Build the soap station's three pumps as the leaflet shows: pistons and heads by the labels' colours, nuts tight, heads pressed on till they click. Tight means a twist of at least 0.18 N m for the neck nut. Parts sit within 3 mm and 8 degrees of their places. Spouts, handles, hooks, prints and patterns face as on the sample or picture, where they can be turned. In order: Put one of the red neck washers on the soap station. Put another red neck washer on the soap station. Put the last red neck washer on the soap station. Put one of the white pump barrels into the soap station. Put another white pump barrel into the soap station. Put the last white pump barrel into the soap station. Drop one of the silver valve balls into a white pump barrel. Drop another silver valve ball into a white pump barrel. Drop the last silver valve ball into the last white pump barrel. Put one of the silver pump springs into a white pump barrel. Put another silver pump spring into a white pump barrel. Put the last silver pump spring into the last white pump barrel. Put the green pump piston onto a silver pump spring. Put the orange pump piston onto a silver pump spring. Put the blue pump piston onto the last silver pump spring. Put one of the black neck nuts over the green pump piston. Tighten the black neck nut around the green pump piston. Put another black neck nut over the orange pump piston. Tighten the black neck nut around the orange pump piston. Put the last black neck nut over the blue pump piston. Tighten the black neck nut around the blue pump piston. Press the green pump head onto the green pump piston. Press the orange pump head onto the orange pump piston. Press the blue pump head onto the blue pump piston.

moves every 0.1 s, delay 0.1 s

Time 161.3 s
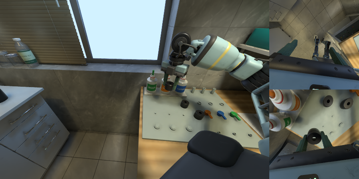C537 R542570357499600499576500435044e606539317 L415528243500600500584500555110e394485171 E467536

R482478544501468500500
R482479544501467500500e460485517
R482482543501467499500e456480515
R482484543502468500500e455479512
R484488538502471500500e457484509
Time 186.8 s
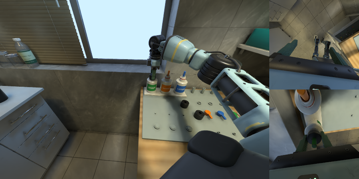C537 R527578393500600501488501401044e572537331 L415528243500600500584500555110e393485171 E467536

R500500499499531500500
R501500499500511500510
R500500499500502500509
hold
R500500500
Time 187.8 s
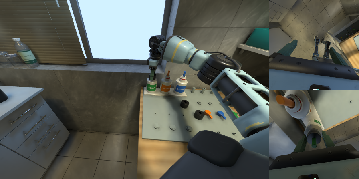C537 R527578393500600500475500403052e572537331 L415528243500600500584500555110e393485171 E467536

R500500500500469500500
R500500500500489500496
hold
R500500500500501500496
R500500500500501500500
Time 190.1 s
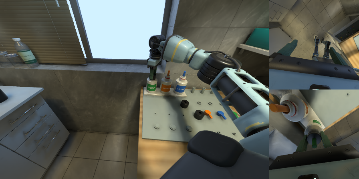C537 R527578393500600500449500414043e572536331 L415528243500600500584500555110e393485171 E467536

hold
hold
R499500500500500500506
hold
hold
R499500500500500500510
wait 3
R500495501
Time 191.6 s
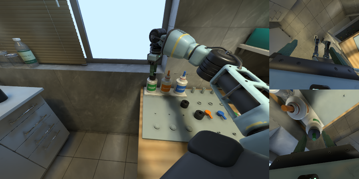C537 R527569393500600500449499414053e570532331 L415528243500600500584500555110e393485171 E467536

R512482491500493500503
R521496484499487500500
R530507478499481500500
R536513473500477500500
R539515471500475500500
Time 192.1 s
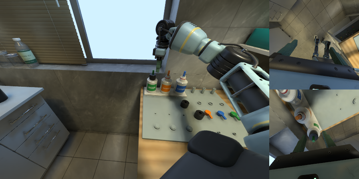C537 R536563386500600500467500406056e581531328 L415528243500600500584500555110e394485171 E467536

R539516470499474500500
R539518470499474500500
R538520470499475500500
R537523471499475500500
R536525472500476500500
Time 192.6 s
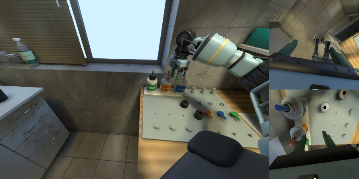C537 R557572370500600500514500401056e607539316 L415528243500600500584500555110e393485171 E467536

R533529475500479500500
R530533478499481500500
R522533483499485500500
R513528490500492500500
R505520496500497500500
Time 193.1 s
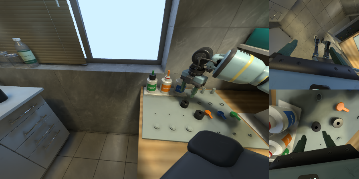C537 R573588357500600500551500414056e623544300 L415528243500600500584500555110e393485171 E467536

R501511499
R500505500
hold
hold
hold
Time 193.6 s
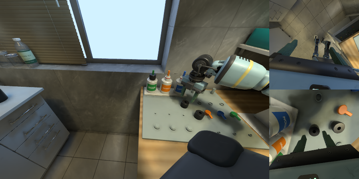C537 R575594356500600500553500415056e625544298 L415528243500600500584500555110e393485171 E467536

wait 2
R500507500
R501515500
R501520500
R500520500
R500518500
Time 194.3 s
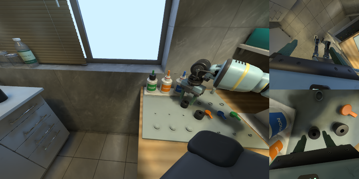C537 R575601356500600500553500415056e625545298 L415528243500600500584500555110e393485171 E467536

R500516499
R500510500
R500505500
hold
hold
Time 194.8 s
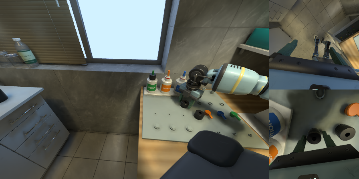C537 R575607356500600500553500415056e625545298 L415528243500600500584500555110e393485171 E467536

R500500500
hold
hold
R500500500500500500494
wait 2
R500500500500500500494
hold
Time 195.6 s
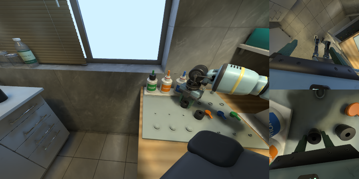C537 R575607356500600500553500415044e625545298 L415528243500600500584500555110e393485171 E467536

R500500500500500501494
hold
hold
R500496500
R500488500
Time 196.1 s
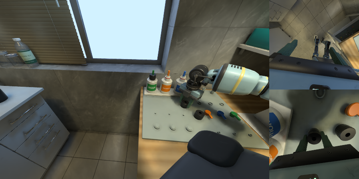C537 R575607356499600500553500415044e625545298 L415528243500600500584500555110e393485171 E467536

R499476502500498500500
R498463504499496499500
R495457507499493499500
R492456513500488500500
R489460517500484500500
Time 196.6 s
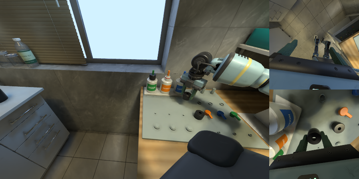C537 R573589359500600500560500420044e624544300 L415528243500600500584500555110e393485171 E467536

R488467519500483500500e482492520 Le500500500
R486469521500480500500
R483466526501476500500
R480466529501473500500
R479465531501471500500
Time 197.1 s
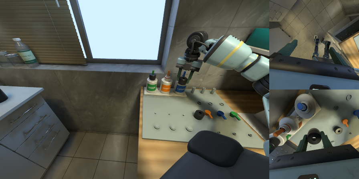C537 R566570371499600500586500449044e613540312 L415528243500600500584500555110e393485171 E467536

R479468532501469500500
R478473533500468499500
R480482531501471499500e459482519
R483492525501476500500e469486511
R490499517501484500500e480494506
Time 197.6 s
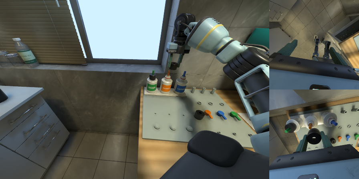C537 R554556387500600499600500502044e591531325 L415528243500600500584500555110e394485170 E467536

R495503509501492500500
R498503504500497500500
R500501501500499500500
hold
hold
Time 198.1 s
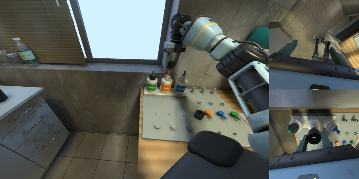C537 R552556391500600500599500514044e585529327 L415528243500600500584500555110e394485170 E467536

hold
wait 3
R500504500500496500500
R500509500500492500500
R500514499500488500500
R499519499500486500500
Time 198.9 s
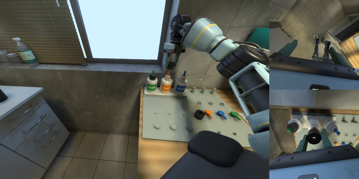C537 R552558391500600500598500520044e585529327 L415528243500600500584500555110e394485170 E467536

R499522499500489500500
R500524499500493500500
R501521499
R500518500
R500515500
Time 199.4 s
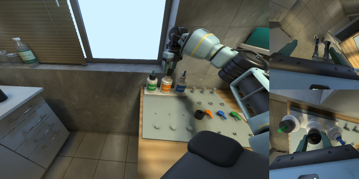C537 R552569390500600500593500536044e589535326 L415528243500600500584500555110e394485170 E467536

R500513500
R500509500
R500506500
R500503500
hold
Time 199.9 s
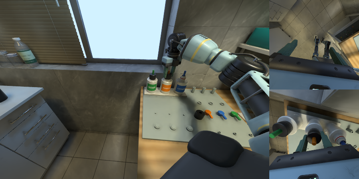C537 R552575390500600500593500536044e590537326 L415528243500600500584500555110e394485170 E467536

hold
R500502500500523500506
R500502500500546500500
R500502500500554500500
R500502500500555500500e501499501
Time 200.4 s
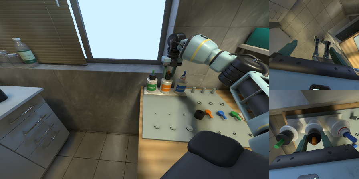C537 R552575390500600500600500493044e590537326 L415528243500600500584500555110e394485171 E467536

R500502500500556500500
R500502500500556500500
R500502500499555500500
R500502500499555500500
R500502500500555500500e502499500
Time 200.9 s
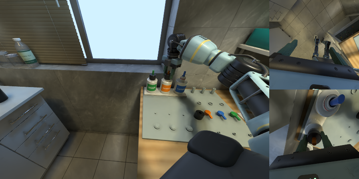C537 R552576391500600500545500411044e590538326 L415528243500600500584500555110e394485171 E467536

R500502500500555500500
R500502499499555500500
R500502499499552500500
R500502499499532500500
R500502499499511500510
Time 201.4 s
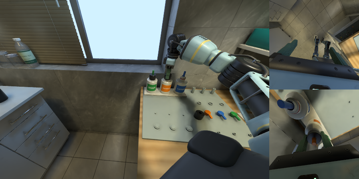C537 R552576391500600500452500413044e590538326 L415528243500600500584500555110e393485171 E467536

R500502499499502500509
hold
R500500500500500500500
R500499500500496500500
R500499500500476500500
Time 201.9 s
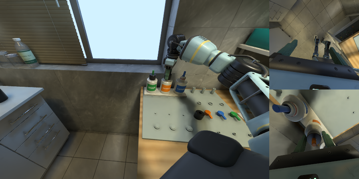C537 R552577390500600500448500414053e590539326 L415528243500600500584500555110e393485171 E467536

R500499500500454500500
R500500500500445500500e501497500
R500500500500444500500
R500500500500443501500
R500500500500443500500
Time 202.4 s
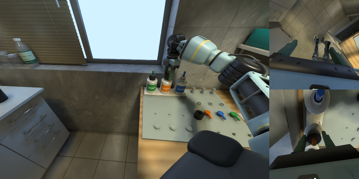C537 R552577390500600500533500406053e590538326 L415528244500600500584500555110e393485171 E467536

R500500500500443500500
R500500500500443500500
R500500500500443500500
R500499500500443500500e501497500
R500500500500443501500
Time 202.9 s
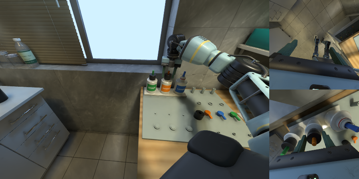C537 R552577390500600500599500484053e590539326 L415529244500600500584500555110e393485171 E467536

R500500500500447501496
R500500500500467500500
R500499500500488499496
R500500500500498500496
R500500500500500500496
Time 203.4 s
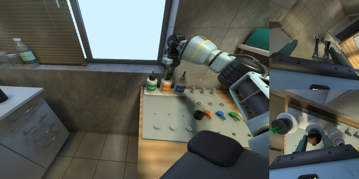C537 R552577390500600500589500545045e590538326 L415529244500600500584500555110e393485171 E467536

R500500500500500500496
hold
hold
R500500500500500500496
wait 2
R500500500500524500500
R500500500500548500500
R500500500500556500500
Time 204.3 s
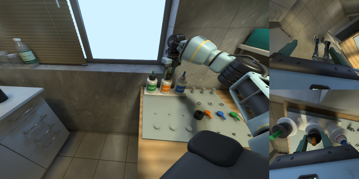C537 R552577390500600500598500521043e590538326 L415529244500600500584500555110e393485171 E467536

R500500500500557500500e500497500 Le500501500
R500500500500557500500
R500500500499557500500
R500500500499557500500
R500500500500557499500
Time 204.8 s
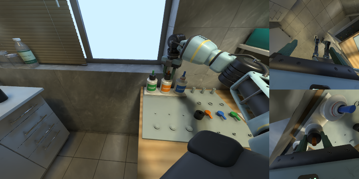C537 R552577390499600500566500425043e591538326 L415528243500600500584500555110e393485171 E467536

R500500500499557499500
R500500500499557500500
R500500499499557500500e501498500
R500500499499553500500
R500500499499534500500
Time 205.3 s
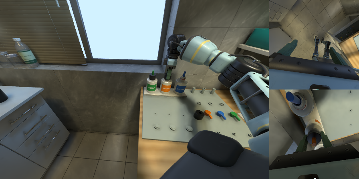C537 R552577391499600500466500406043e591538326 L415528244500600500584500555110e393485171 E467536

R500500499499512500510
R500500499499502500509
hold
hold
R500500500500495500500
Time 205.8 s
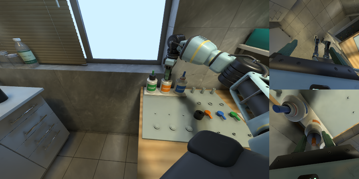C537 R552577390500600500447500415052e591538326 L415529244500600500584500555110e393485171 E467536

R500500500500476500500
R500500500500455500500
R500500500500445500500
R500500500500443500500
R500500500500443500500
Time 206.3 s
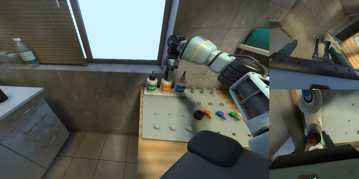C537 R552577390500600500512500401052e590539326 L415529244500600500584500555110e393485171 E467536

R500500500500443500500e501497500
R500500500500443501500
R500500500500443501500
R500501500500444500500
R500500500500443500500
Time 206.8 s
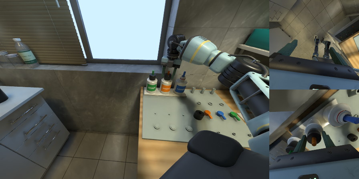C537 R552577390500600500593500463052e590538326 L415529244500600500584500555110e393485171 E467536

R500500500500443500500
R500500500500447500496
R500500500500467500500
R500500500500488500496
hold
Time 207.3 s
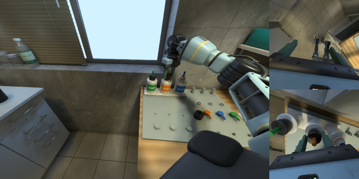C537 R552577390500600500590500544044e590539326 L415529244500600500584500555110e393486171 E467536

R500500500500500500496
hold
R500500500500501500496
hold
hold
R500500500500524500500e501497500
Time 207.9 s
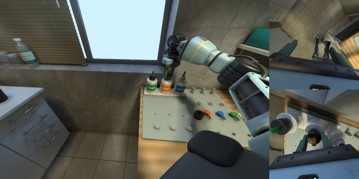C537 R552577390500600500590500544044e590539326 L415529244500600500584500555110e393486171 E467536

R500500500500548500500
R500500500500556500500
R500500500500556500500
R500500500500557500500
R500500500500557500500e500498500 Le500501500
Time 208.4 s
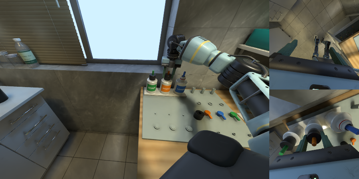C537 R552577390500600500595500469044e590539326 L415529244500600500584500555110e393486171 E467536

R500500500500557499500
R500500500499557499500
R501500500499557500500
R501500500499557500500
R501500499499557499500
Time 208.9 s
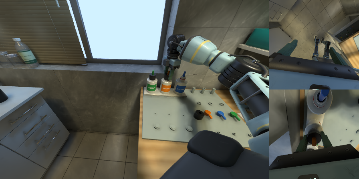C537 R552577391499600500518500402044e591539326 L415528243500600500584500555110e393485171 E467536

R501500499499553499500e500498500
R500500499499533500500
R500500499499512500510
R501500499499502500509
hold
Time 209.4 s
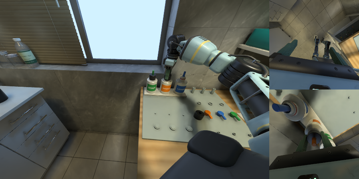C537 R552577391500600500448500415049e591538326 L415529244500600500584500555110e393485171 E467536

R500500500
R499500500500496500500
R499500500500476500500
R500500500500455500500
R500500500500445500500
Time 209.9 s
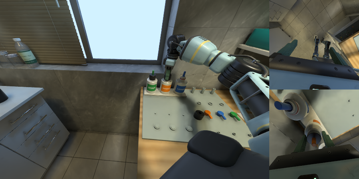C537 R552577390500600500461500408053e590538326 L415529244500600500584500555110e393486171 E467536

R500500500500443500500
R500500500500443500500
R500500500500443501500e502498500
R500500500500443501500
R500500500500443500500
